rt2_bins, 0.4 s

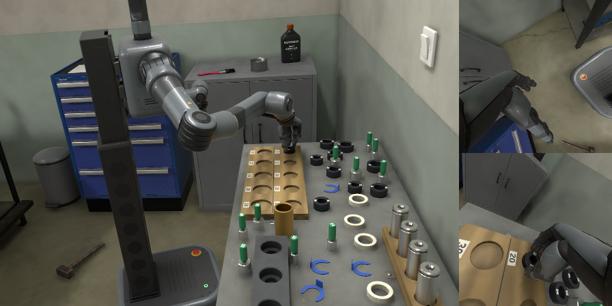R 498 -222 897, 2 -1 -100, 67 74 0, 38, tips 17 18 124, 26 72 125, 6 73 125, -14 42 57. L 239 316 776, -62 9 -78, -78 -5 62, 96, tips 17 13 122, 29 -106 123, 6 -107 125, -18 -107 121. Base. Camera -12 -1564 1543, 19 89 -42, 97 -24 -8

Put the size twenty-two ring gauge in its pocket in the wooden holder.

0 141 87 155 128 128 110 85 128 119 128 129 139 128 128 138 128 128 127 133 128 128 128 128 128 128 0 128 128 128 128 128 128 128 128 128 128 128 128 128 128 128
